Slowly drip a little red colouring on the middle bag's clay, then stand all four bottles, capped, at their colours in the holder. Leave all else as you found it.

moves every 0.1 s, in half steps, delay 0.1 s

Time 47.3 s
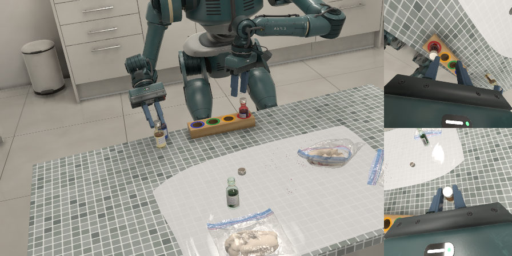C529 R461658546530567432408500460023e437659648 L521653575483598493437484424039e601610602

R615476526500454500500e506500467 L469436399493454551500
R614476534500452498500 L477436398498456555500
R613478542500448498500 L483436401500456556500
R609480555500446500500 L489436403504458558500
R600480568500444498500e507498475 L496436406508462557500
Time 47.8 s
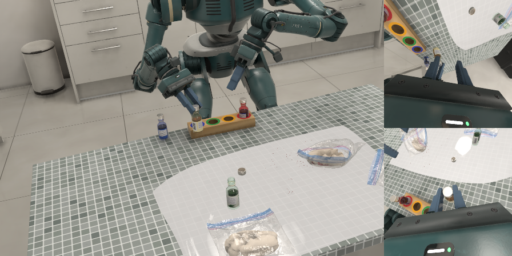C529 R491652555555568451435499424023e438659639 L515636548446580476487463408039e603613603

R591484583500440498500e508498481 L504434407511466561500
R578488590500440498500e504498485 L511434412513470561500
R562494586500446500500 L519438415515472561500
R544504572500458500500 L520444425516478555500
R527510549500472498500 L520456442513484543500
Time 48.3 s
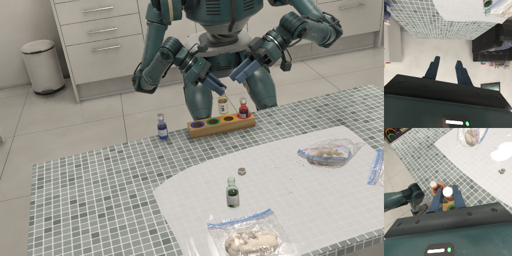C529 R512649577572568485480499402023e439658634 L517619524419546463532481407039e600618605

R513512527502486498500 L512470462507490527500
L506486483504494514500
R500502502
hold
hold
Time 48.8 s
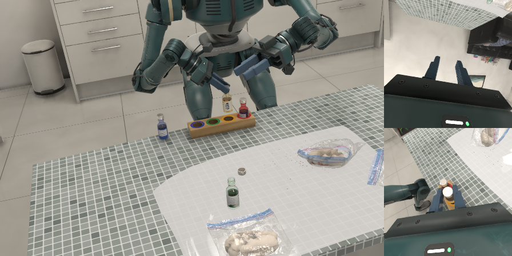C529 R515651582574567492489500401023e438658636 L520613517415533460540493409039e596619604

hold
hold
R500506498498500502500
R500512500
R500518500
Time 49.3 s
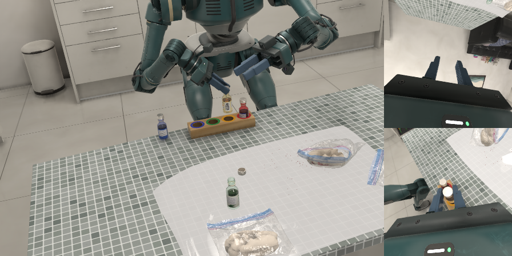C529 R515652582573568492489499401023e438658636 L520613517415533460540492409039e596619604

R500522500
R500524500
R500524500
R500526500e502504518
R498526500e504504520
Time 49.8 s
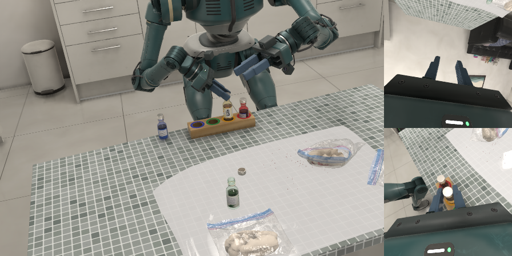C529 R515658582573568492489499401023e437658640 L520613517415533460540492409039e596619604

R500528500498500500500
R500528500
R500522500
R500516500500500500521
hold
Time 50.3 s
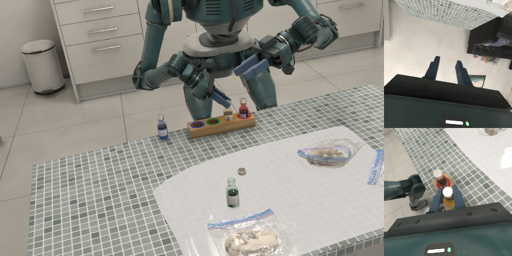C529 R515665582573568491490498401024e438659644 L520613517415533460540492409039e596619604

hold
R500500500
R498498500
R490492501
R480482502
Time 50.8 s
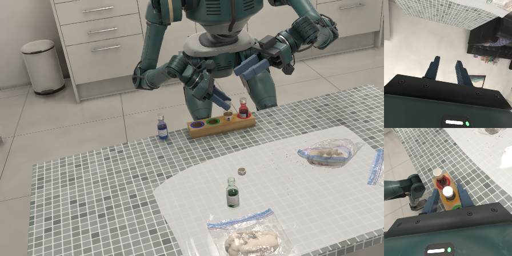C529 R514665582573568491490498401044e437659645 L520613517415533460540492409039e596619604

R468472497
R463464490500502500500
R470470467500506500500
R486488441502510500491e512500462
R501506415502516498500e529504453
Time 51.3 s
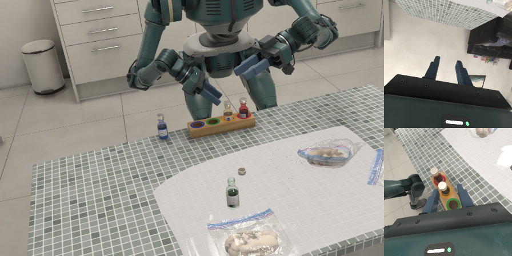C529 R507658577573568489487498401044e433657641 L520613517415533460540492409039e596619604

R513516398500518498500e536504446
R518522389498520498500e542502441
R518524391498522498500e542498445
R518528389500522498500e545494447
R516532390500522498500e547492447
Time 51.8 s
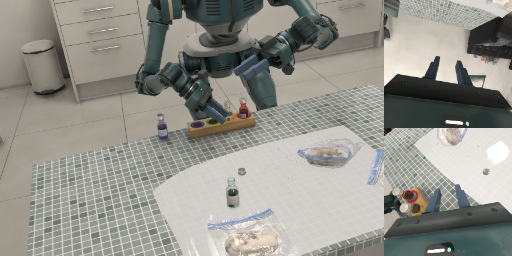C529 R510663550571566476469499405035e443657627 L520613517415533459540492409039e596619604

R516534390498524498500e547490451
R516536392498526498500e547486451
R515536396498524498500e545482453
R510534408500522500500e542482457
R507526433500518500500
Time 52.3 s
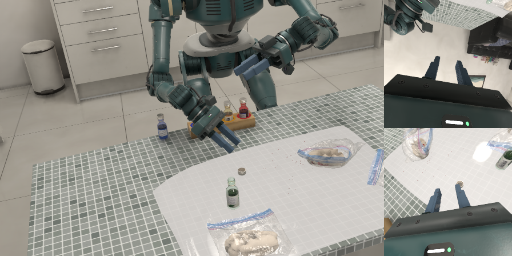C529 R515672521566565462450500413035e455654613 L520613517415533459540492409039e596619604

R505518455498512500500
R504510477498506500500
R501504494
hold
hold
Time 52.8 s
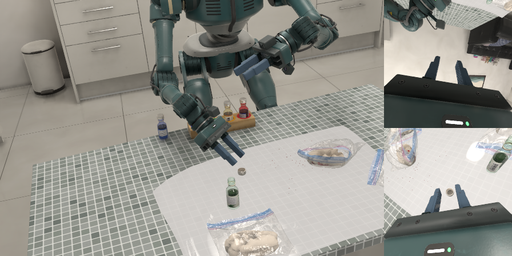C529 R516675513563564457444500417035e460651608 L520613517415533460540492409039e596619604

hold
hold
R502506498
R504512498500502500500
R508520495500502498500
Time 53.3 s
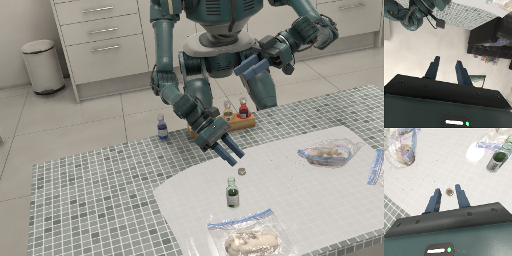C529 R516676513563564457444499417035e460651608 L520613517415533460540492409039e596619604

R510526495
R509528493
R510524495
R508518495
R504510498500500500465
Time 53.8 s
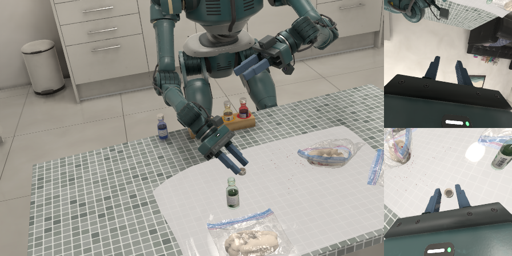C529 R518682511563564456443500418035e462651607 L520613517415533460540492409039e596619604

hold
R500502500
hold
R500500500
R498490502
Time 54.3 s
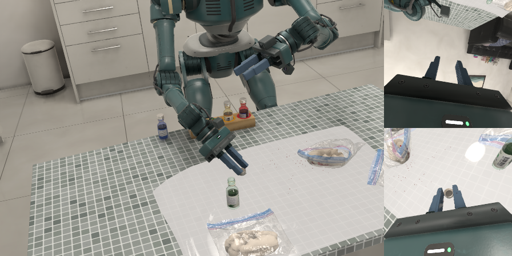C529 R518683511563564456443500418023e463651607 L520613517415533460540492409039e596619604

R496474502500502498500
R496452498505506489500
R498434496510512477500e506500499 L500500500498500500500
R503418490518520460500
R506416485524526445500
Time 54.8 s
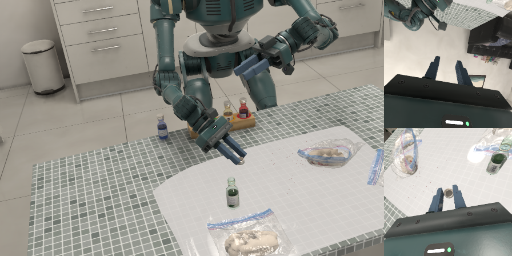C529 R518671511568558455439511422024e462651607 L520613517415533459540492409039e596619604

R504412483529526436500
R503412488533524432500
R499412490537522430500e532500501
R495416492539516431500e534498500
R492418499541510433500e530496497
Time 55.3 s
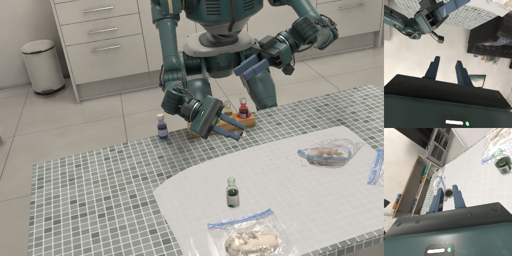C529 R518648507584526451449569448023e468651607 L520613517415533459540492409039e596620604

R488420501541506433500
R483420506543500433500
R481422508545496433500
R479426510543492435500
R479434512540490439500e526494499
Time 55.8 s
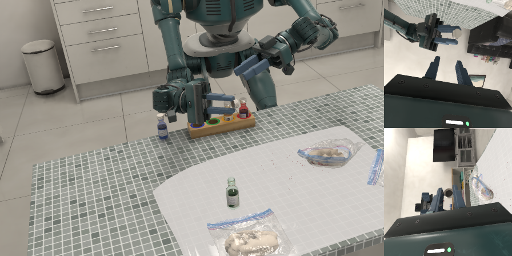C529 R514626509588491454503599486023e475650607 L520613517415533459540492409039e596620604

R481450512529490455500e522496500
R489468507519492472500
R492482503510496485500
hold
hold
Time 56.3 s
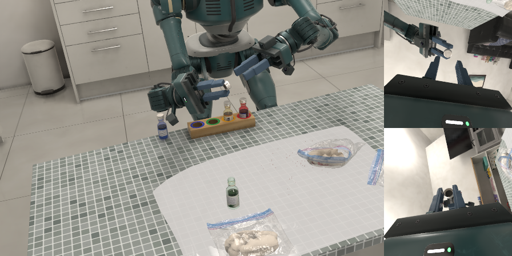C529 R510616511586473456533594507023e479649607 L520613517415533459540492409039e596620604

hold
hold
hold
hold
hold
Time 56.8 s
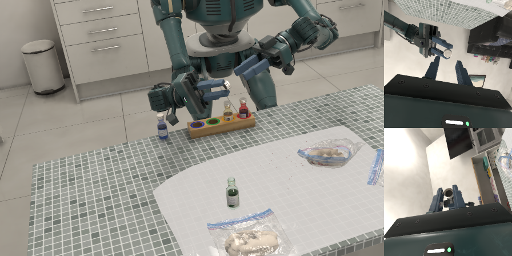C529 R510616511586473456533594507023e479649607 L520613517415533459540492409039e596620604

hold
hold
L496502498
L489506495
L479510492
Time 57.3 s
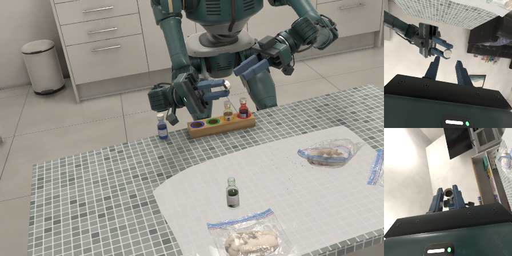C529 R510616511586473456533594507023e479649607 L519614517415533459540492409039e596620604

L475514489
L473514489
L473514489
L475512491
L481510490
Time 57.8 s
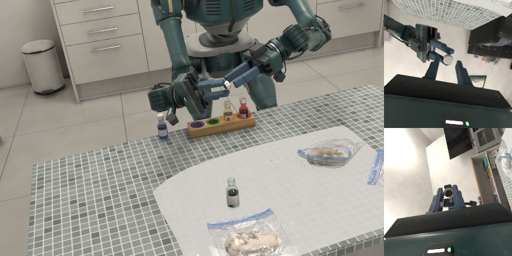C529 R510616511586473456533594507023e479649607 L512617514415533459540492409039e590619603

L487506493
L492502497500500500461
L496502498
hold
L500500500
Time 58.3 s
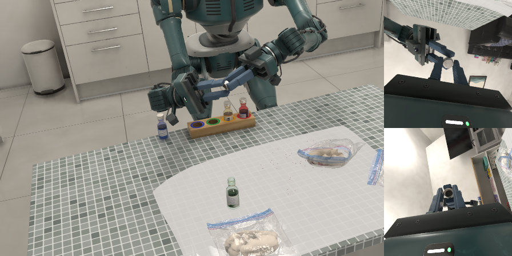C529 R510616511586473456533594507023e479649607 L510618513415533459540492409024e587618602

R500500500500500500517
hold
hold
hold
hold
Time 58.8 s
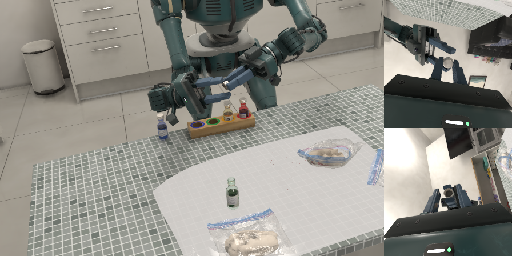C529 R510616511586473456533594507040e479649607 L509618513415533459540492409023e587618602

R496502502 L504498502
R490504505 L508498503
R485506508498500502500 L513496507502500502500
R481510506494502505500 L517496510508498501500
R482522498485510514500 L519500512521494504500e525498503
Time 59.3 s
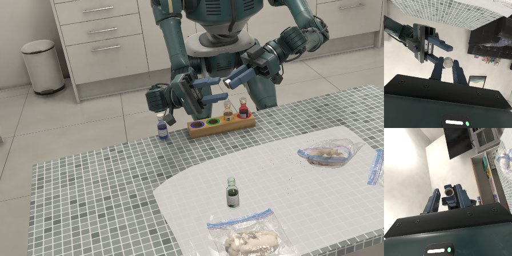C529 R508617512586474456532595506040e478649607 L511618514415533460540493409023e588619602

R488532485472518523518 L515506512533490508500e522494500
R499542470460526537500 L511514513550486513500
R505550457451532546500 L509520513564482513500
R507556453448534554500 L507524513570478513500
R505558453448532556500e506496497 L508524515570476513500
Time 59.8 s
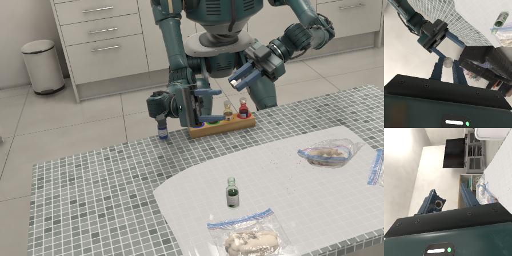C529 R507628505582483445500595469058e476650608 L515621518416541464551535421023e593618603

R503562455452530558500e508496497 L508524515570474513500
R503566457454530561500e506500501 L508524515570472511500
R500570462459530565500e504502504 L507524513569470509500
R496576464465528564500 L507524513567468507500
R495582468471526566500 L508524515567468507500
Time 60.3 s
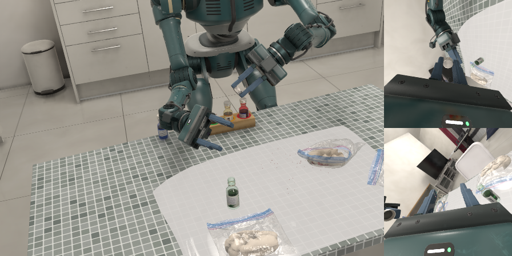C529 R507645493569498428442558443058e477650608 L517627521420553473559576473023e593616602

R491588471477526567500 L508524515567466507500
R487590477485526562500 L508522515565466505500
R484584486490522553500e511504509 L507518513557468502500
R487566493496516539500 L505514510542476499500
R489544495499512524500 L503510506528484501500
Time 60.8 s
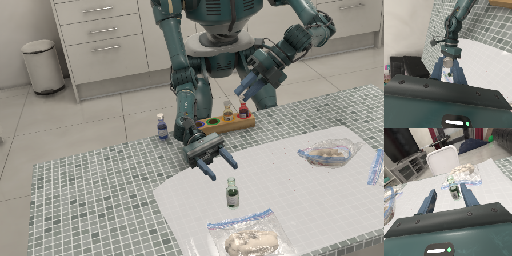C529 R504668487547517413412507453058e478651609 L519633525424563482555576536023e593615601

R494524499499508512500 L500504504514492500500
hold
L500500500
hold
hold
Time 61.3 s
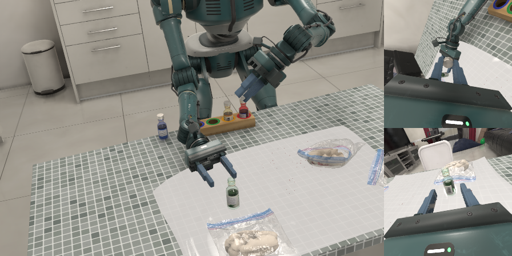C529 R503672487541521411409500458058e479651610 L520634526425565484552572545023e592614601

hold
hold
hold
R503500494
R506502485
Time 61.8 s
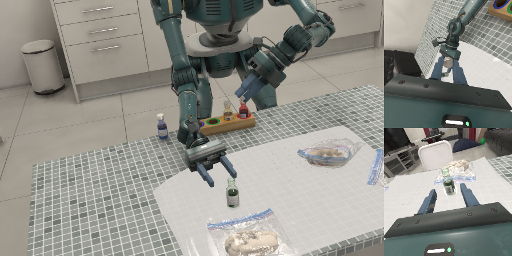C529 R503672486541520411409500458058e479651610 L520634526425564484552572545023e592614601

R510506477
R511508469502498500500
R512510466
R512510466
R513510472
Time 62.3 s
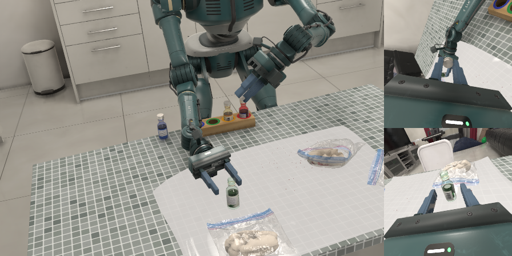C529 R506674479542521412410500457058e478645602 L520634526425564484552572545023e592614601

R512508477
R508506485
R507502489500500502460
R504502496500500502460
R502500498500500500460
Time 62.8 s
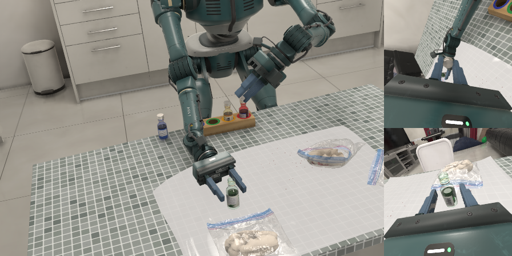C529 R508676474542522412410500457050e479635592 L520634526425564484552572545023e592614601

R500502500500500500460
R498500500500500500464
hold
L502500500502498500500
R500494500 L506498497506494495500
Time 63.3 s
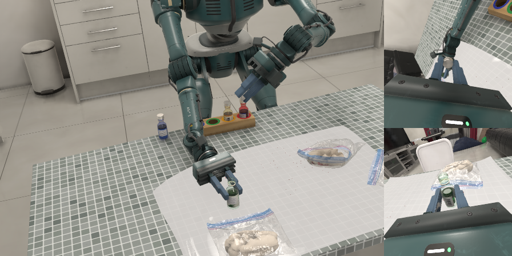C529 R508676474542521412410500457030e479634592 L520634526425564484552572545023e592614601

R506484503500496500500 L513496495513486489500
R525470511498486500500 L523496491522476480500
R545464521496476502500 L533496490529466473500
R567466541496462504500 L539500492533458468500
R583472561497450506500 L542504495534452464500
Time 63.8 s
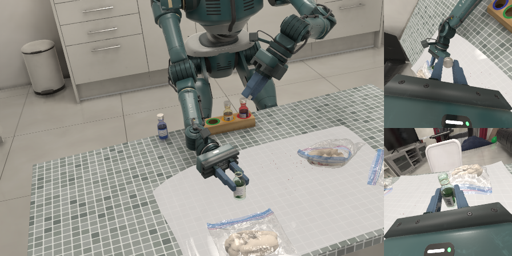C529 R515670478553521418416498446030e478638595 L526633524441579483550553568023e592608599

R581478580495444507500 L539510504530448465500e491458489
R575480594495442507500 L539514510526446463500
R562484608495444507500e492532533 L536522514522446465500
R549484617494446505500e490532537 L530526519519448468500
R535488619494450505500e484532538 L524532518513458472500
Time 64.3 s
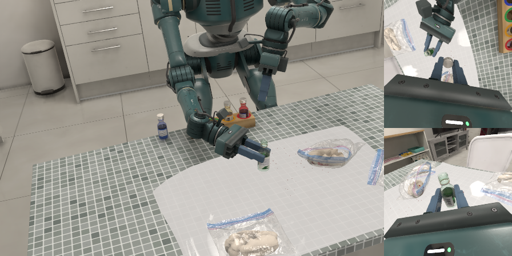C529 R535665502585524452453491412030e476645602 L536637526478596485521519596023e589598596

R524488610494456505500 L517534512508470479500
R515492583496468502500 L509532505505484489500
R508494555498478500500 L502522502
R503498526 L500512500500498500500
R501498508
